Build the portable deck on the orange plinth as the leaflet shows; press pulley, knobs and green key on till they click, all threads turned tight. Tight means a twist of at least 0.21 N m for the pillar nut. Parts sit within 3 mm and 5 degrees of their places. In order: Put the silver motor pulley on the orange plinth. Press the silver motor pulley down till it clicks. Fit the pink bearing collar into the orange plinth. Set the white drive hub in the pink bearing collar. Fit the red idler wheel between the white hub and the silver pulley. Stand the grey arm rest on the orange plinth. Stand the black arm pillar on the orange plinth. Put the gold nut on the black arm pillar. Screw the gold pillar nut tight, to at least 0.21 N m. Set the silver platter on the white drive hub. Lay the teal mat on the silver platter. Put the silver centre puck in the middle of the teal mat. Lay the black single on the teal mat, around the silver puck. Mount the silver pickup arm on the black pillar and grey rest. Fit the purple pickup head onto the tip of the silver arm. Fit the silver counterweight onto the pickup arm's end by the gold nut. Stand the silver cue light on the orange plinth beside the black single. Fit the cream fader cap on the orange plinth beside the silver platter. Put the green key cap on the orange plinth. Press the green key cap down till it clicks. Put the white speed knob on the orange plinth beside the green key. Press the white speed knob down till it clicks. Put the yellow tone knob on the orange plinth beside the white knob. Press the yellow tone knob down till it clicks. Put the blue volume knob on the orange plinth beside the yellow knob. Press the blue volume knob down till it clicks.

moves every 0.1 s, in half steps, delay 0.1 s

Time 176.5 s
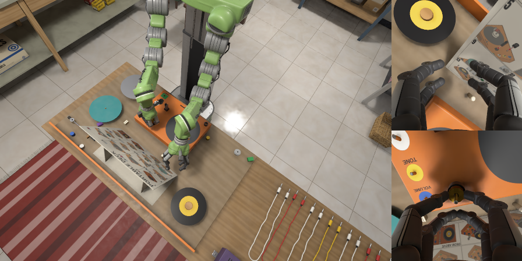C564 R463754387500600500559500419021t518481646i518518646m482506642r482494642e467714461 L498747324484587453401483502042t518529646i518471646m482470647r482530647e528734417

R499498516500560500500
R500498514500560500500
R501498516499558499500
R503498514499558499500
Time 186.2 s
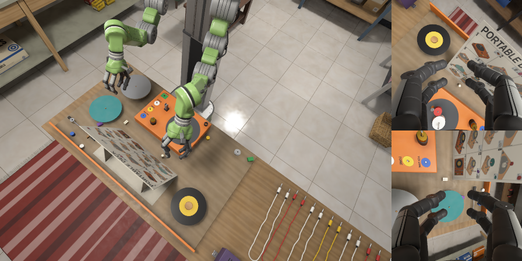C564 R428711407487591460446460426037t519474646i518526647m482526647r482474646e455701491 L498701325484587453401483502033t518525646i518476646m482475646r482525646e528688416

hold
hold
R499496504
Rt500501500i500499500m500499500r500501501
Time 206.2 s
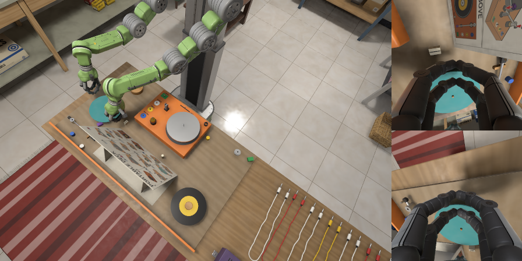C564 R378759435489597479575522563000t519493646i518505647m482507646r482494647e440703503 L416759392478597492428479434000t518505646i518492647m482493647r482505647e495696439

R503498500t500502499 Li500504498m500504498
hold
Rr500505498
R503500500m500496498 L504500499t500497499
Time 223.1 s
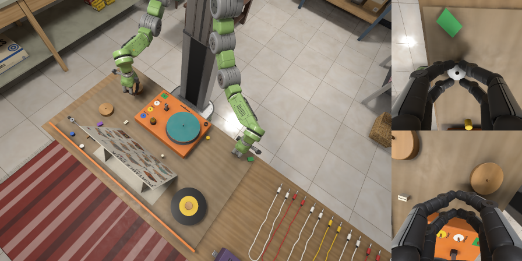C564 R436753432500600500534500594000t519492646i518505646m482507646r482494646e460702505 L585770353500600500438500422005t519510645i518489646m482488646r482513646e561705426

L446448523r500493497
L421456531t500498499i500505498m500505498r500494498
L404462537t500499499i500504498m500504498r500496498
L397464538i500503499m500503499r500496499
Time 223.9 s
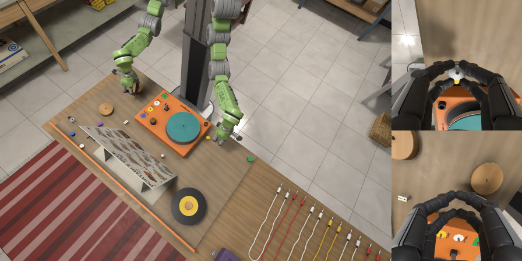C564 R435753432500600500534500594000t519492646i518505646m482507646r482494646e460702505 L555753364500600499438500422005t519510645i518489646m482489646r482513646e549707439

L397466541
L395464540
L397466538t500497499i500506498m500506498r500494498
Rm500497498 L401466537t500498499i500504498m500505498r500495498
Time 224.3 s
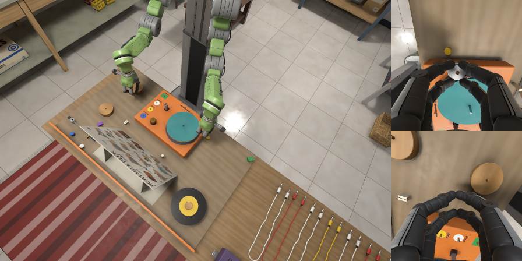C564 R436753432500600500534500594000t519492646i518505646m482507646r482494646e460702505 L533746371500600499438500422005t519510646i518489646m482489646r482513646e543706445

L408470535t499499499m500504498
L418474534i500503499m500503499r500496499
Rm500497499 L434486527i500502499m500502499r500497499
L451502521t500497499i500505498m500505498r500494498
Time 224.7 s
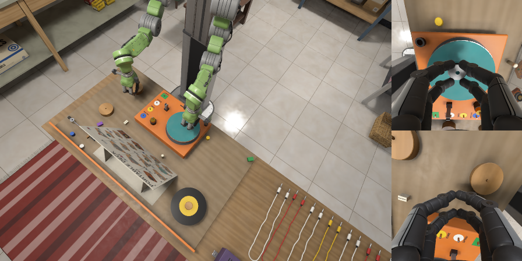C564 R435753432500600500534500594000t519492646i518505646m482507645r482494646e460702505 L515740378500600499438500422005t519510646i518489646m482489646r482513646e538704447

L469510514t500497499i500507497m500507497r500492496
Lt500499500i500504498m500504499r500494498
L497500503
Lm500503499r500495498
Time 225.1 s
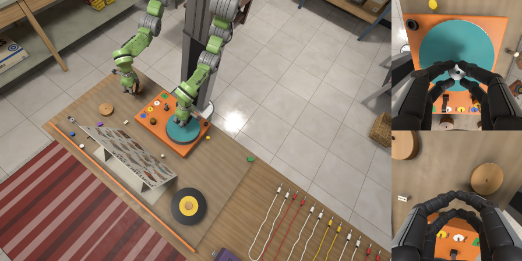C564 R435753432500600500534500594000t519492646i518505646m482507646r482494646e460702505 L507741381500600500438500422004t518509645i518490646m482490646r482513646e536704448

Li500503499
L501500504497500500500
L503502506490500499500t500503502i500496502m500496502r500502502
L501502507486500500500r500503502
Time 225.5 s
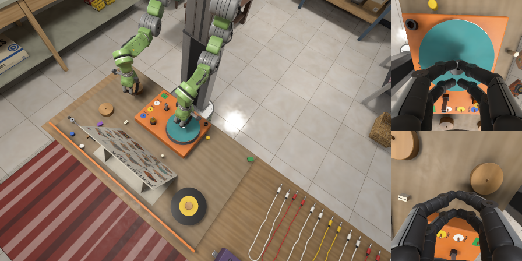C564 R435753432500600500534500594000t519492646i518505646m482507646r482494646e460702505 L507741381500600499438499422000t518509645i518492645m482492645r482509645e537705448

L501500507489500500500t500503501
L501500504
hold
hold
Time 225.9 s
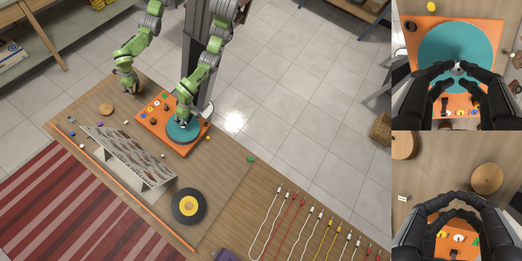C564 R435752432500600500534500594000t519492646i518505646m482507646r482494646e460702505 L508742381500600492438494422007t518512647i518489646m482488647r482512647e537708451

Rm500496499 L500500500503500500500
L499500496510500501500
Rr500504498e499502499 L500502494514500500500e492472475
L500504497511500500500
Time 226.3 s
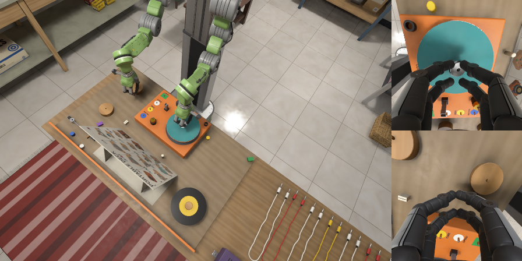C564 R435753432500600500534500594000t519492646i518505646m482507646r482494646e460702505 L508742381500600495438496422008t518512647i518489646m482488647r482512647e537707450

L500506500
L500508503500500500500
L500506503
L501506504
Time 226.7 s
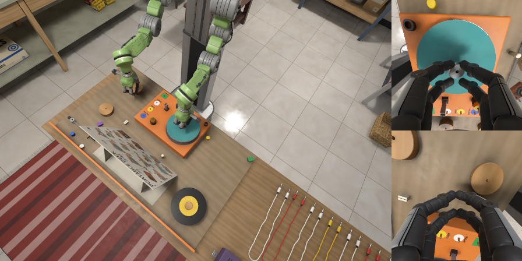C564 R435753432500600500534500594000t519492646i518505646m482507646r482494646e460702505 L507744380500600500438500421008t518512647i518488646m482488647r482512647e536705448

L500506503
L500506503
L500508503
L500508503
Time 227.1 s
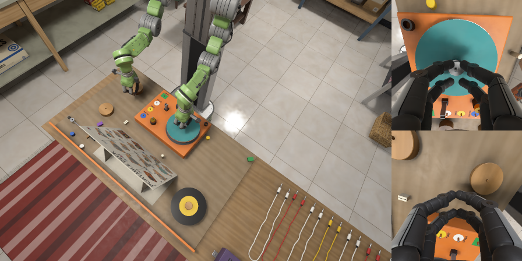C564 R435753432500600500534500594000t519492646i518505646m482507646r482494646e460702505 L507745380500600500438500422008t518512647i518488647m482488647r482512647e537706448

L501508501
Rr500503498 L501506501
Rm500497498 L500506503
hold
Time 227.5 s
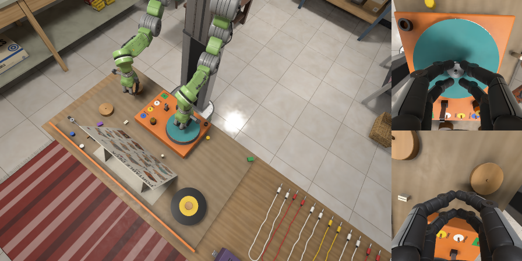C564 R435753432500600500534500594000t519492646i518505646m482507646r482494646e460702505 L508747380500600500438500422008t518512647i518488647m482488647r482512647e537707448

hold
Rm500497499
hold
R499494499500502500500e499508493 L503492503t500496500i500504500m500504500r500496500
R496476484499510501500e496498482 L501476501t500495500i500505500m500505500r500495500e500502497
R492458469497518503500 L496458499499502501500t500495500i500505500m500506500r500495500
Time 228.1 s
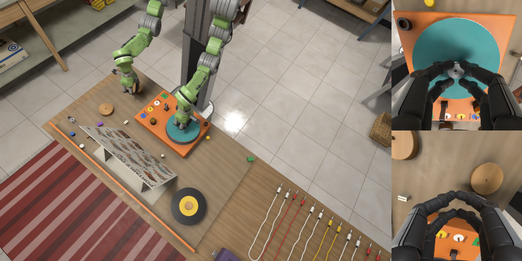C564 R435752432500600500534500594000t519492646i518505646m482507645r482493645e460703505 L508747380500600500438500422007t518511647i518489647m482488647r482511647e537707448

R489440455496524504500 L482442487496506504500t500495500i500505500m500506500r500495500
R484430448494528506500 L465440476493512507500t500497499i500504498m500505498r500496498
R483420441493532507500 L442442459490518510500t500493497i500511495m500511495r500489495
R482414436493534507500 L428444448489522511500t500495498i500508497m500508497r500492497
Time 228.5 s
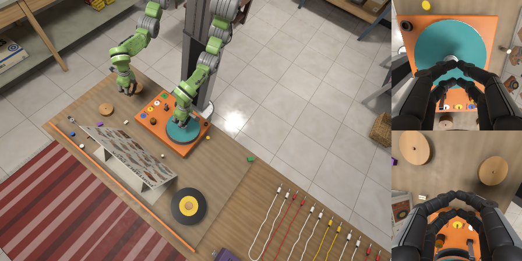C564 R433742423497600497548504588000t519492646i518505646m482507645r482493645e458698497 L504737378497600497435496424000t518506647i518493647m482494647r482507647e535703445

R482412434492536506500r500504499 L422446442486522511500t500496499i500506498m500506498r500494498
R482412434492536506500 L419446439484522513500r500494498
R482414434490536504500 L418444441484520513500t500496498m500506497
R482412436490534504500 L419444442483520511500
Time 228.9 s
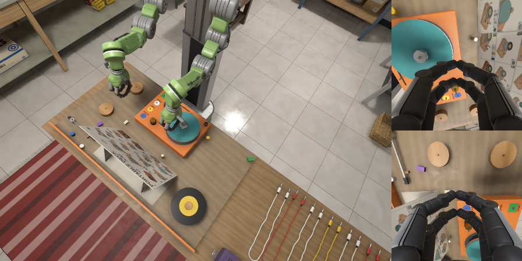C564 R429724409491599494568510572000t519492646i518505646m482507646r482494646e455688483 L488727365489599490425485436000t518506647i518494647m482494647r482506647e527698434

R482412436489534506500 L421444443483520511500
R482412436489534506500 L419444442483522511500t500497498m500505497
R483414438487534504500 L419444442482522510500i500505498r500495498
R483420443489532503500 L419446442479520510500
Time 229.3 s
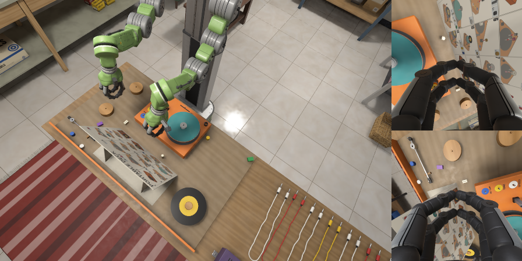C564 R425707395486599490583517553000t519492646i518505646m482507646r482494646e453675471 L471716353480596482418474450000t518506647i518494647m482494647r482506647e518691423

R484430451489528503500 L419446442479520510500
R486438458490524501500 L419444442479520510500m500505498
R489448466492520503500 L421444443479520510500
R493460476493514501500 L425448448480518508500
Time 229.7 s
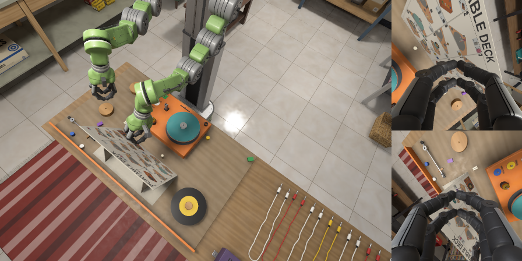C564 R421691382482597487593521531000t519492646i518505646m482507646r482494646e451659459 L452704338471592473413463468000t518506646i518494647m482494646r482506647e508679413

R497478492496508501500 L434454453483516508500
R499492501 L445460459484512507500
R500498506 L455468469486510506500t500497499
L465474479487508504500
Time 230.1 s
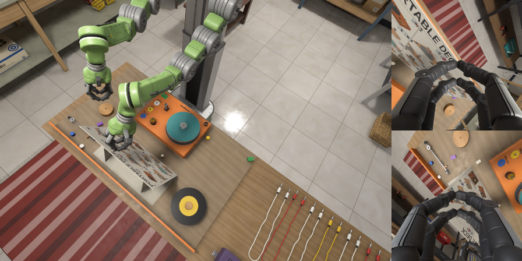C564 R420687380480597486594523526000t519492646i518505646m482507646r482494646e451657458 L441696329465588468412457481000t518506646i518494647m482494647r482506647e504670409

L482486490i500504498r500496498
hold
hold
L501498504t500497498m500504498r500496498
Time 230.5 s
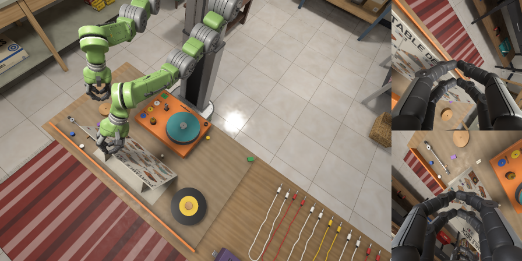C564 R420687380480597486594523526000t519492646i518505646m482507646r482494646e451657458 L436693325462586465412455486000t518507647i518494647m482494647r482506647e502666407

hold
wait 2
R500498508 L500498506t500498499
hold
hold
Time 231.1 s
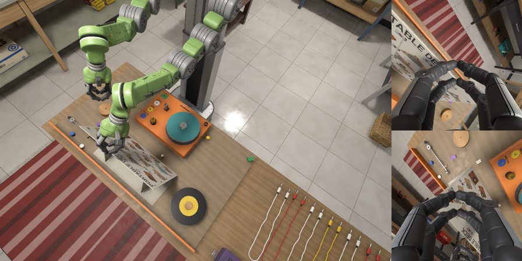C564 R420687380480597486594523526000t519492646i518505646m482507646r482494646e451657458 L436693325462585464412455486000t518507646i518494646m482494646r482506646e502666407

hold
B500501500
Lr500497498 B500504500
B500511500
B500519500
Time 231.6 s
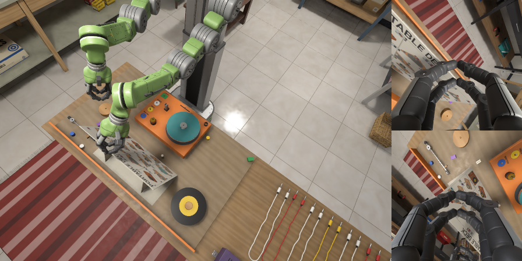C564 R421687380480597486594523526000t519492646i518505646m482507646r482494646e451657458 L436693325462585464412455486000t518507646i518494646m482494646r482506646e502666407

B500526499
B501532499
B501539500
B500545500
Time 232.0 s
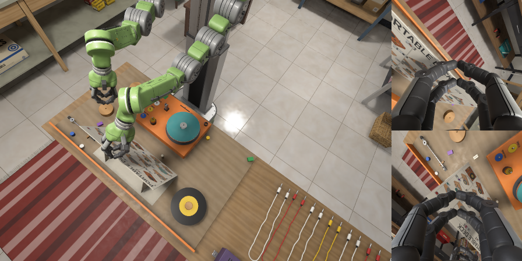C564 R427687374480597486594523526000t519492646i518505646m482507646r482494646e458657452 L443692320462585464412455486000t518507646i518494646m482494646r482507646e509666401

B500550499
B501554499
B501557500
Li500503498 B500560500
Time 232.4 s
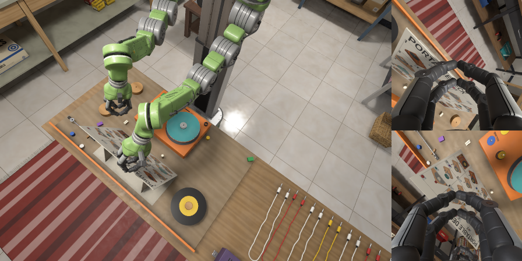C564 R443687362480597486594523525000t519492646i518505646m482507646r482494646e474657439 L458693307462585464412455486000t518507646i518494646m482494646r482507646e524666388

B500563499
B501564499
B501565499
Ri500496498 Lm500503498 B501564499
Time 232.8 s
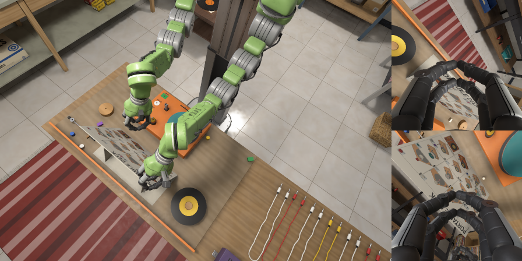C564 R462687346480597486594523525000t519492646i518505646m482507646r482494646e493657423 L477693291462585465412455487000t518507646i518494646m482494646r482507646e544666372

B500563499
B500560500
B501558500
B501554499
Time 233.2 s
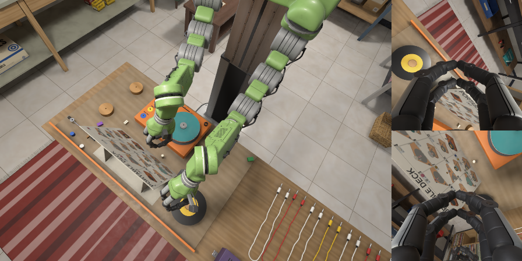C564 R483687329480597486594523525000t519492646i518505646m482507646r482494646e513657407 L497693274461585465412455487000t518507646i518494646m482494646r482507646e564666356

B501550499
B500545499
B500539500
B500532500
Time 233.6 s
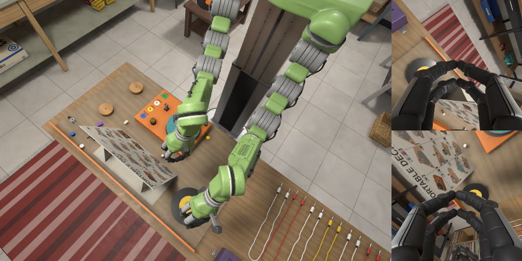C564 R498687316480597486594523525000t519492646i518505646m482507646r482494646e529657394 L513693261461585465412455487000t518507646i518494646m482493646r482506646e579666343

B501526500
B500519499
B500512500
hold
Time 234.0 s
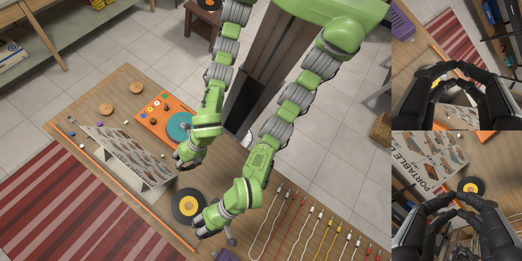C564 R507687309480597486594523525000t519492646i518505646m482507646r482494646e537657387 L522693254461585465412455487000t518507646i518494646m482493646r482506646e588666336

hold
hold
hold
R503498503
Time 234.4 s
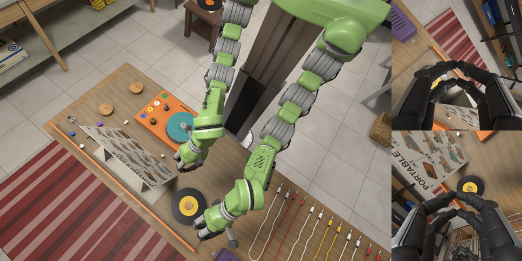C564 R507687308480597486594523525000t519492646i518505646m482507646r482494646e538657386 L522693253461585465412455487000t518507646i518494646m482493646r482506646e589666335

Li500504499
hold
hold
hold
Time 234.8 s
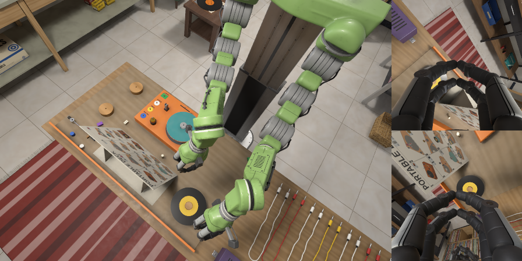C564 R508687308480597486594523525000t519492646i518505646m482507646r482494646e539657386 L523693253461585465412455487000t518507646i518494646m482493646r482506646e589666335

hold
L500498506
R500504506 L501504504
R501512504e497512497 L501512504e497508497
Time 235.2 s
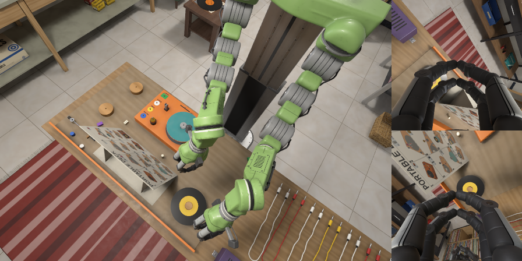C564 R507687308480597486594523525000t519492646i518505646m482507646r482494646e539657386 L522693253461585465412455487000t518507646i518494646m482493646r482506646e589666335

R501524504e497524497 L501522504e497520497
R501534504e497532497 L501532504e497530497
R500540506e497538497 L500540503e499534499
R500548506e499546499 L500548503e499540499
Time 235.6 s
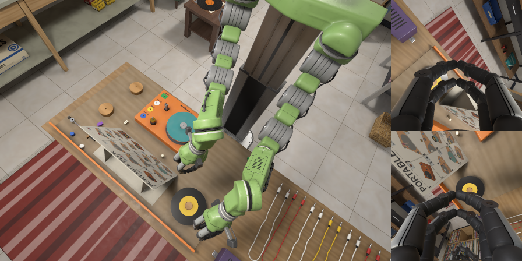C564 R508692308480597486594523525000t519492646i518505646m482507646r482494646e539662386 L523697253461585465412455487000t518507646i518494646m482493646r482506646e589671335

R500550506e497548497 L500550506e499544499
R500548506e497546497 L500546506e499544499
R501542504i500497499e497542497 L501542504e497540497
R501542504e497542497 L501540504e497538497
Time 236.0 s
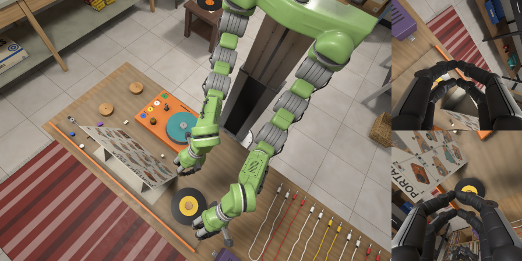C564 R508703308480597486594523525000t519492646i518505646m482507646r482494646e539674386 L522709253461585465412455487000t518507646i518494646m482493646r482506646e589683335

R501542504e497542497 L501540504e499538499
R500544506e497542497 L501542504e499540499
R500542506e497540497 L501540504e497538497
R499538504e497538497 L501540504e497536497
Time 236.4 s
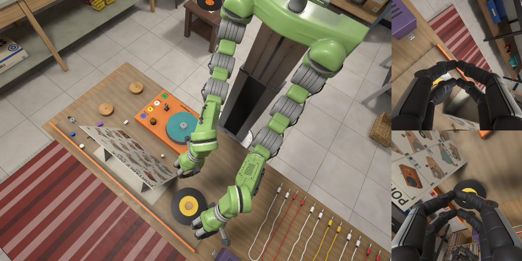C564 R508711308480597486594523525000t519492646i518505646m482507646r482494646e539681386 L522717253461585465412455487000t518507646i518494646m482493646r482506646e589689335

R500536506e497538497 L501536504e497534497
R500536506e497538497 L501538504e497534497
R500538506e497538497 L501536504e497534497
R500538503e497536497 L499538504e497534497
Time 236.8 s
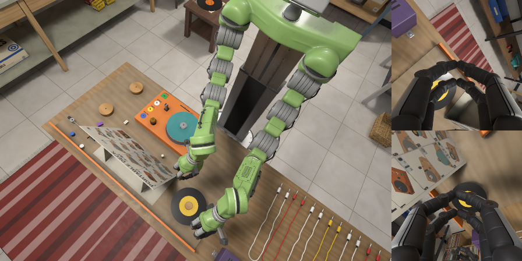C564 R508720308480597486594523525000t519492646i518505646m482507646r482494646e539689386 L523725253461585465412455487000t518507646i518494646m482493646r482506646e589698335

R501538504e497538497 L499538504e497536497
R501540504e497540497 L501540504e497538497
R500542506e497542497 L501542504e499538499
R499540504e497540497 L501538504e499536499
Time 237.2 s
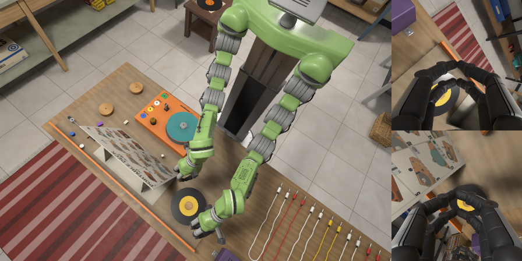C564 R508729308480597486594523525000t519492646i518505646m482507646r482494646e539700386 L523735253462585465412455487000t518507646i518494646m482493646r482506646e589708335

R500540506e497538497 L501538504e497536497
R501538504e497538497 L500536503e497536497
R501540504e497540497 L500540503e497536497
R500540503e497540497 L501540504e499536499
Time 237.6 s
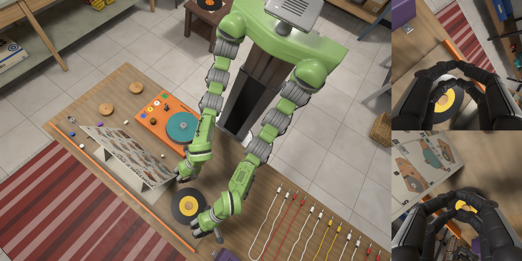C564 R508737308480597486594523525000t519492646i518505646m482507646r482494646e539706386 L523742253461585465412455487000t518507646i518494646m482493646r482506646e589715335

R499536504i500496498e497536497 L501536504e499534499
R500534506e497534497 L501534504e497534497
R500534506e499536499 L500534503e497534497
R501534504e497536497 L501534504e497532497
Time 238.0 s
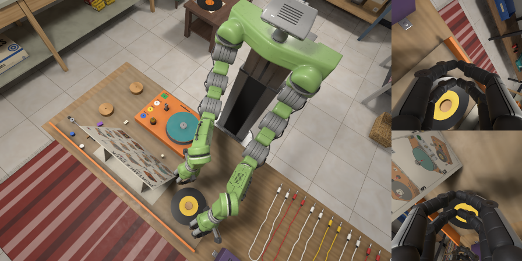C564 R508744308480597486594523525000t519492646i518505646m482507646r482494646e539714386 L523750253461585465412455487000t518507646i518494646m482493646r482506646e589723335

R500526503e497528497 L500526503e497526497
R500516503e497518497 L501516504e497518497
hold
Re499500499 Le497500497
